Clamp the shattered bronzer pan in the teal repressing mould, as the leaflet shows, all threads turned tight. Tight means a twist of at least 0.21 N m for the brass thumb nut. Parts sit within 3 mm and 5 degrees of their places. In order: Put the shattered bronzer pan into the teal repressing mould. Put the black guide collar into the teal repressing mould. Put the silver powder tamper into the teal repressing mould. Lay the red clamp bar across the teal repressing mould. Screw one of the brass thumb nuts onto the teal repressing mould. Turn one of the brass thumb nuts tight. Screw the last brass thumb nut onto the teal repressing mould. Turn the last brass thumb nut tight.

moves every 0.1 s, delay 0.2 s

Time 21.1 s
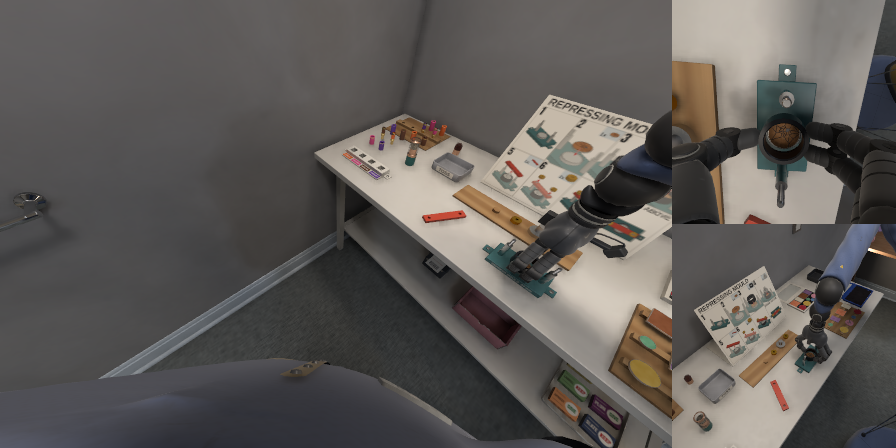C551 R620628320500600500421500439052t500461665i515534662m485535662e682495245

R499503499
R499504499
R498504499
hold
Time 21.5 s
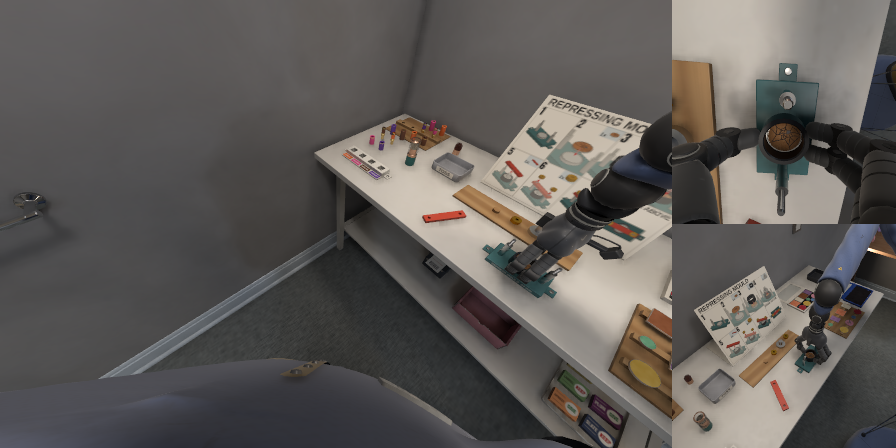C551 R620630320500600500421500439052t500461665i515534662m485535662e682495246

R499498499
hold
hold
R499499500
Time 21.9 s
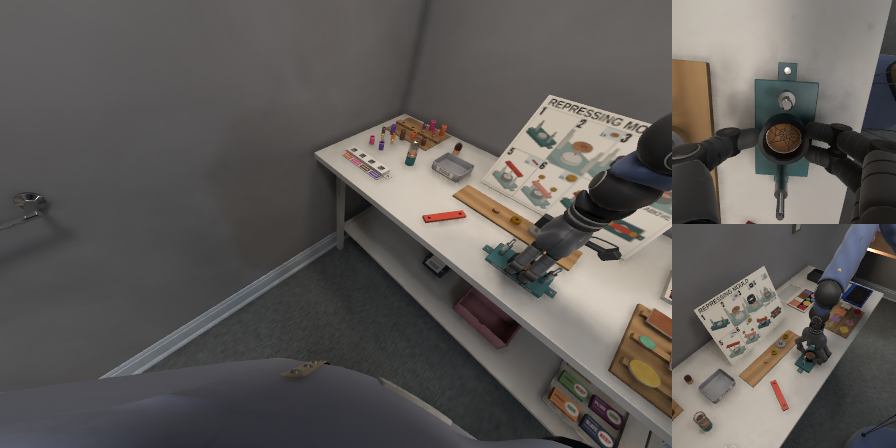C551 R620631320500600500421500439052t500461665i515534661m485535661e682496246

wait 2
Rt500504500m500497500
Rt500502500i500499500m500499500
Rt500499501i500501501m500501501
R499497499t500499502i500502504m500502504
R499488499t500496505i500504506m500503506
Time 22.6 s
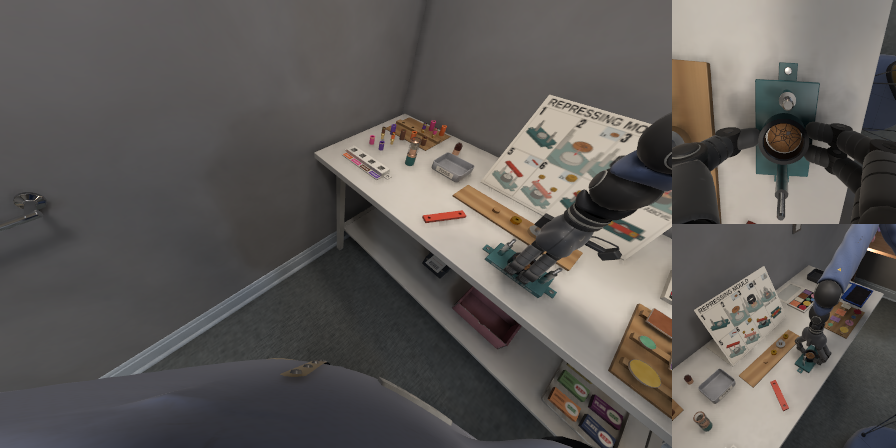C551 R620631321500600500421500439052t500460666i515534662m485535662e682496246

R499475500t500496505i500503506m500503506
R500461502t500499502i500502504m500502504
R504455505t500501499i500502502
R515463517t500502497e499492488
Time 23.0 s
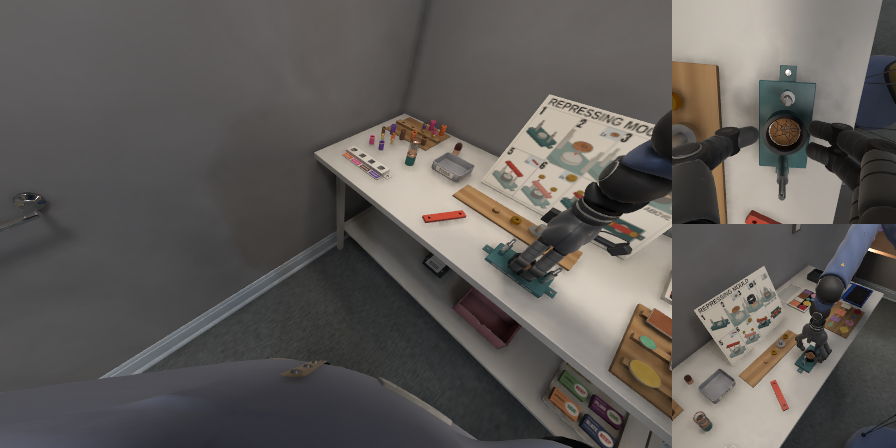C551 R620624321500600501421501439061t500456671i515539668m485539668e681493243

R526477529
R534490537
R536497538500500500500m500501500
R536499538
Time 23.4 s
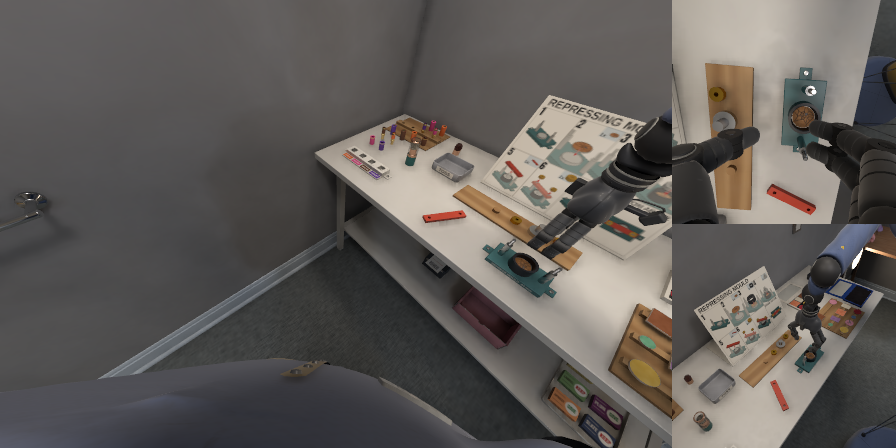C551 R628611330500600500421500439059t500458668i515540669m485540669e680489240

R535502536
R528512529e500508520
R520522520e503514518
R511524511e504515514
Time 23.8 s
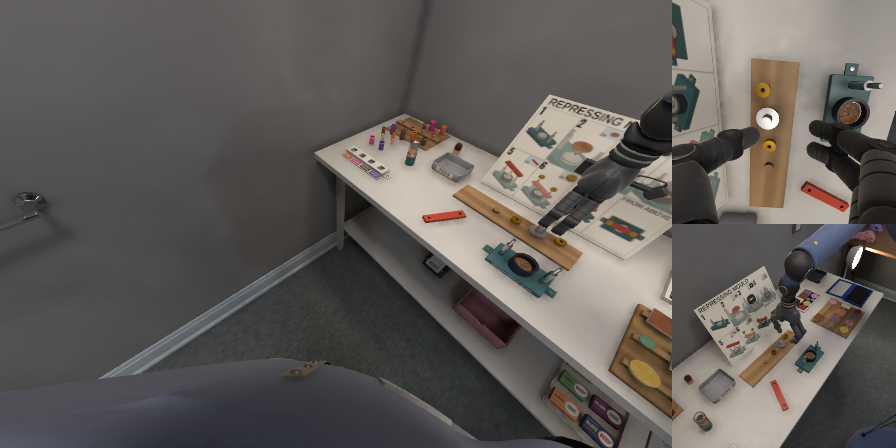C551 R643612345499600500421499439060t500458668i515540669m485541669e677487247

R503520504
R499511499
hold
hold
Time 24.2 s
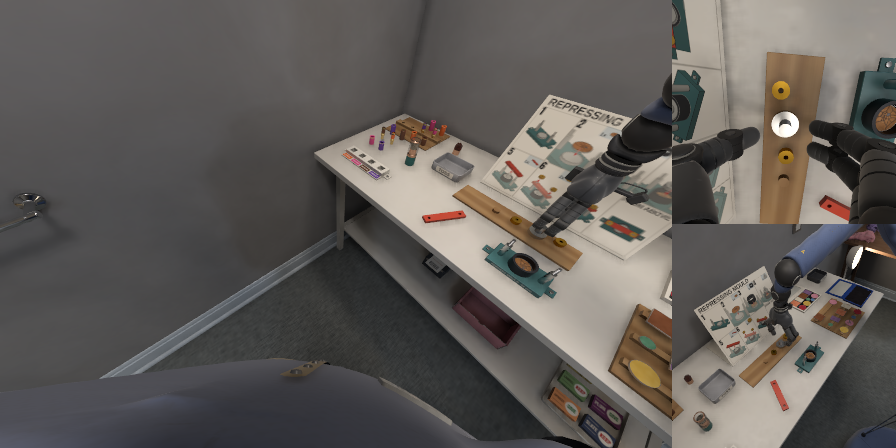C551 R647622349500600500421500439060t500458668i515540669m485541669e678492253

hold
R499506501t500502497i500496494m500496494
R499513501t500511491i500489491m500488491
R499515500t500511491i500489492m500488492
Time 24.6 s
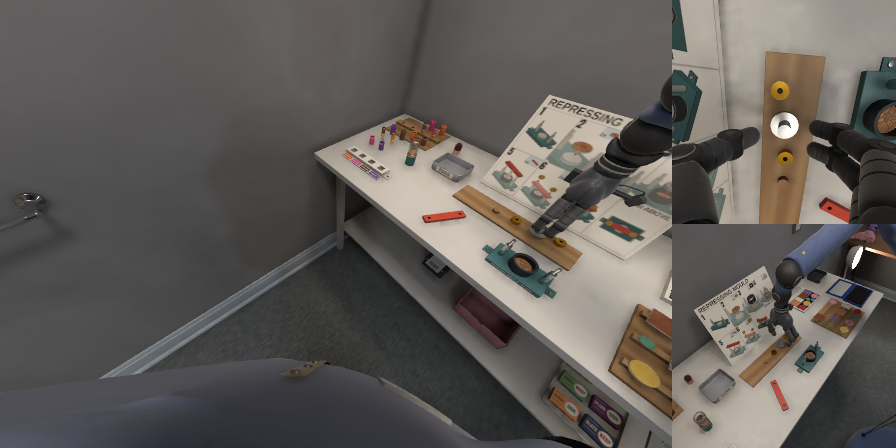C551 R647622349500600501421500439060t500458668i515540669m485541669e678492253

R498510499i500490496m500490496
R498504499t500503498i500493499m500493499
Rt500502500
Rt500503500i500497500m500497500
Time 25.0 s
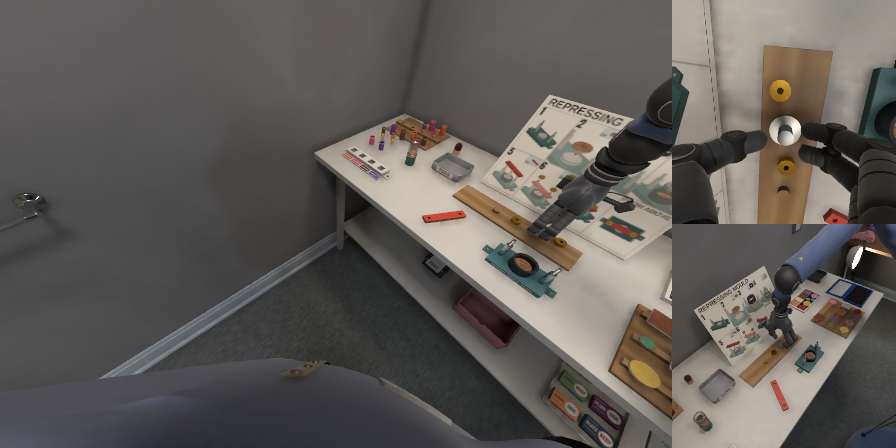C551 R647628349500600500421500439036t500469658i515528660m485528660e679494255

Rt500504500
Rt500508500i500495500m500495500
Rt500505500i500495500m500495500
Rt500504500i500495500m500495500
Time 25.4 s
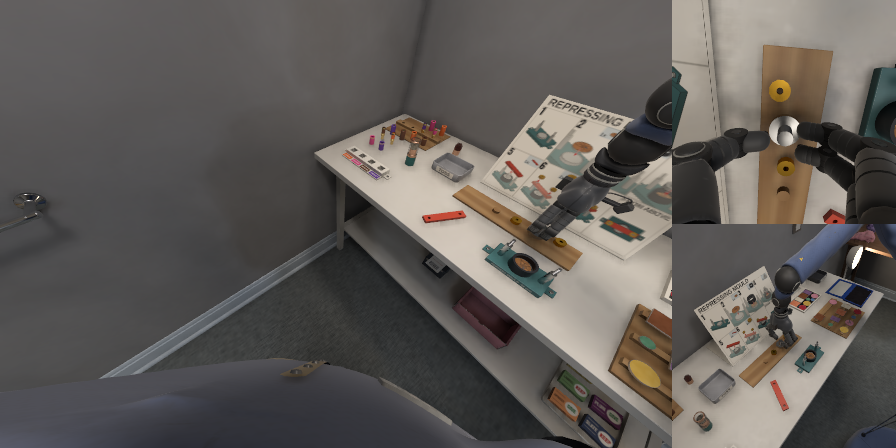C551 R647628349500600501421500439028t500473658i515524660m485524660e679494255

Rt500503500i500495500m500495500
Rt500503500i500495500m500495500
Rt500503500i500495500m500495500
Rt500504500i500495500m500495500
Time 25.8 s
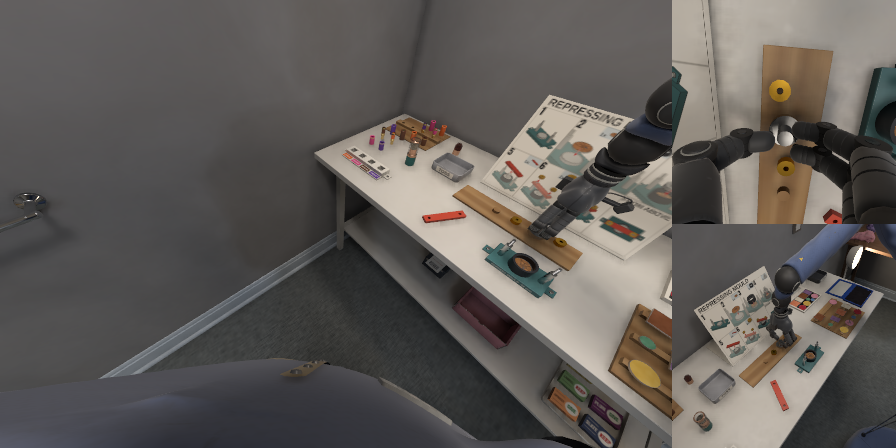C551 R647628349500600501421500439017t500479659i515518660m485518660e679494255

Rt500504500i500495500m500495500
Rt500504500i500495500m500495500
Rt500500499i500499500m500499500
Rt500502498i500498498m500498498
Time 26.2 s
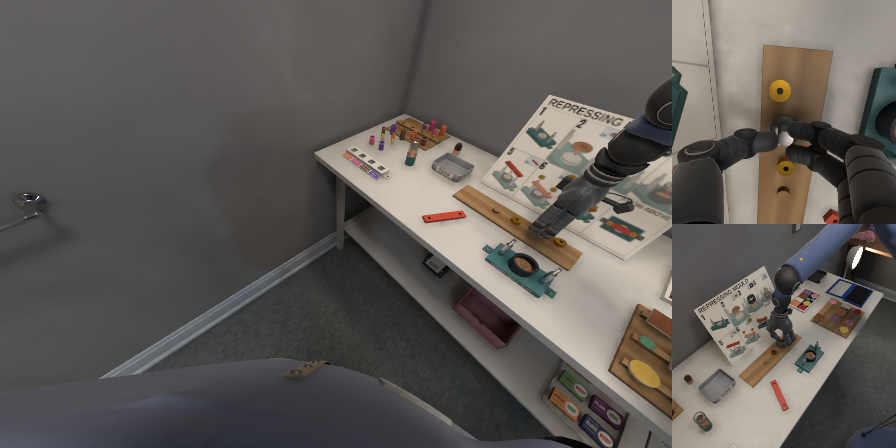C551 R647628349500600501421500439008t500482659i515512661m485512661e679494255

Rt500503498i500497498
R499497499t500504499i500496498m500497498
R499487499
R498475499
R495462497t500503498m500496498e497488489
R491455492e497486484
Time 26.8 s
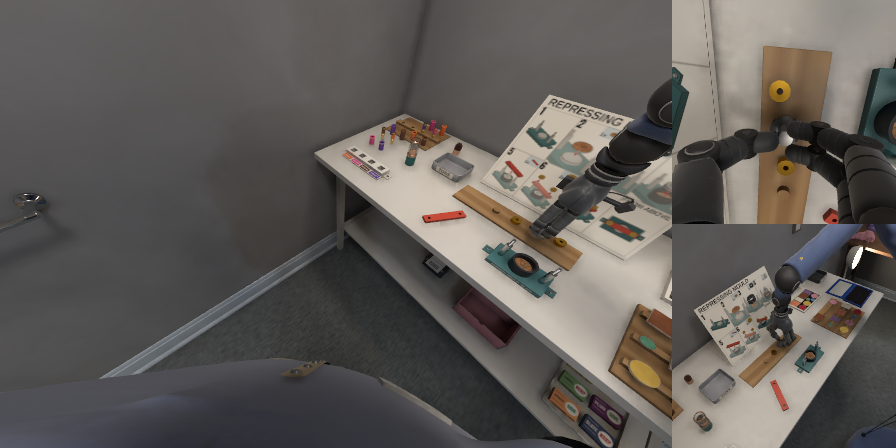C551 R647627349500600501421500439007t500483659i515512661m485512660e679494254

R482458482e497487481
R473468472499500500500t500505498i500496498m500495498e500491479
R466482465
R463493463t500506497i500495497m500494497
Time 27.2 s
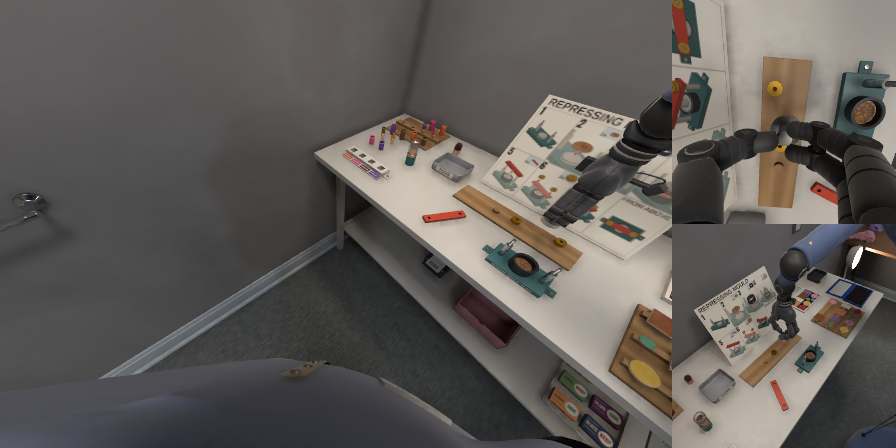C551 R644611346500600501421501438007t500482659i515512661m485512660e677487247

R462502462
R463507463t500507496i500494497m500493497
R470515470e506511496
R478523478e507515502
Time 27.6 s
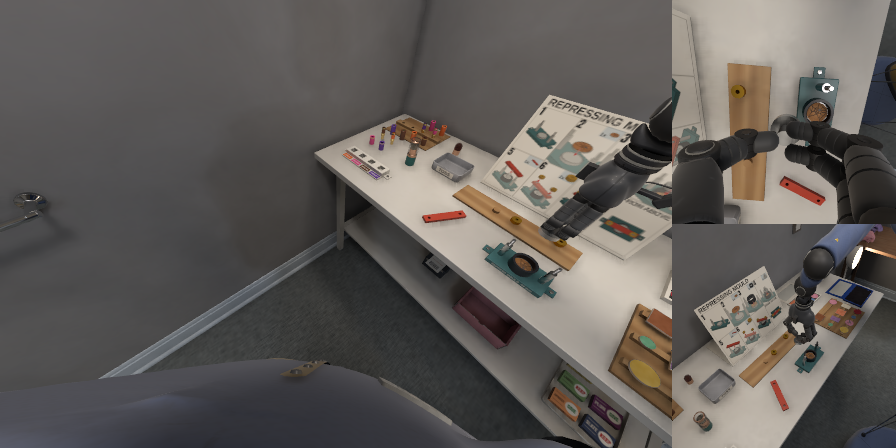C551 R630607331500600501421501439007t500483659i515512661m485512661e678486239

R487525487e507515505
R494520494e505512505
R498510498e504509502
R498503499t500506497m500494497
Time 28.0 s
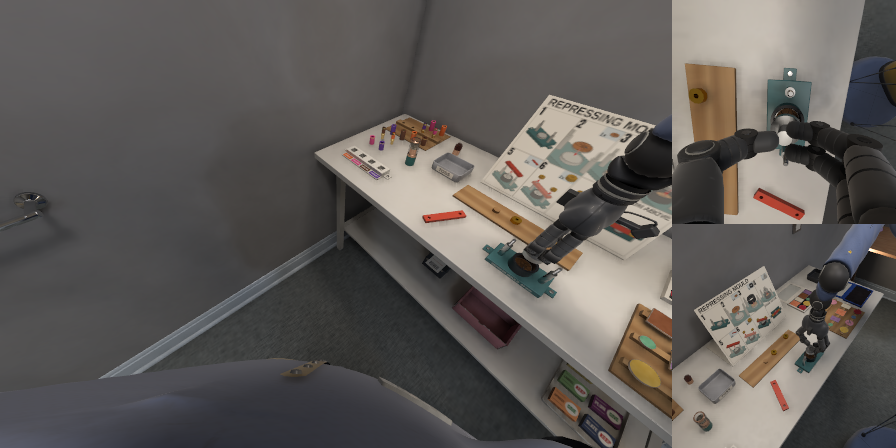C551 R620615322500600500421500439007t500483659i515511661m485512661e680489240

Rt500505497i500495497m500495497
hold
hold
R500500500
